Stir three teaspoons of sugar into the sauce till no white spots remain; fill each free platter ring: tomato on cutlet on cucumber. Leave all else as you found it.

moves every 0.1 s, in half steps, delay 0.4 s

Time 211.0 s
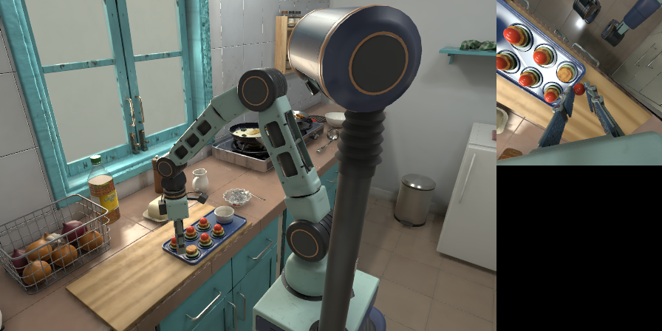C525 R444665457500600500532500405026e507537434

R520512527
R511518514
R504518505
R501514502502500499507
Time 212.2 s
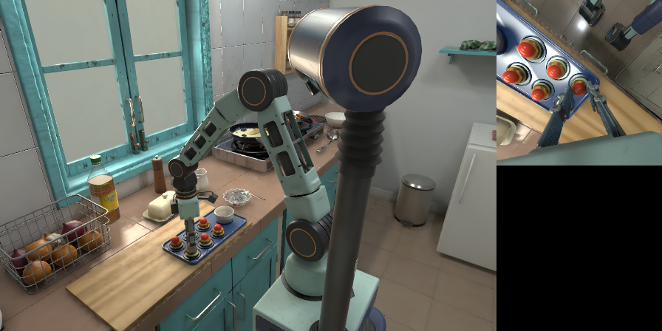C525 R451670466500600500532500405033e507539438

R510422517500500500540
R513412528500500500535
R515414534
R514436529
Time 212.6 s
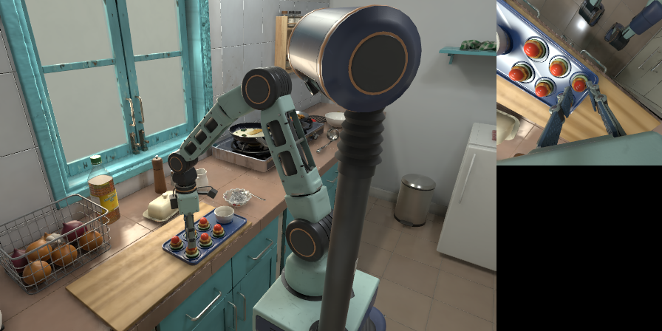C525 R451664467500600500532500405040e509537436

R510456520
R506478511
hold
hold
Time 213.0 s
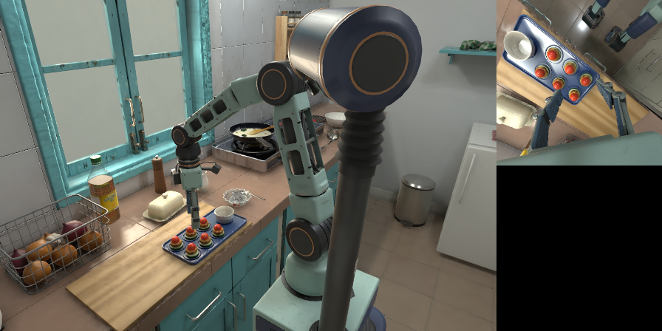C525 R454644474499600500532500405080e519533430

hold
hold
hold
hold
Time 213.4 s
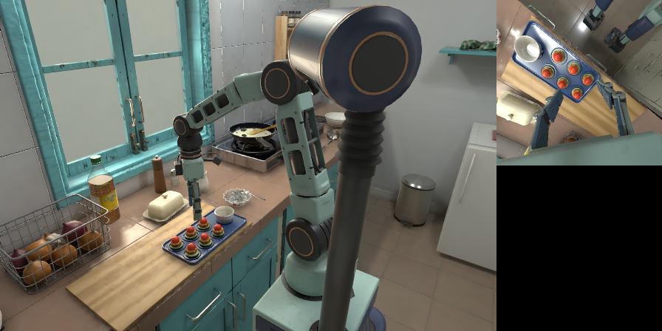C525 R455641475500600500532500405080e520532430

hold
hold
hold
hold
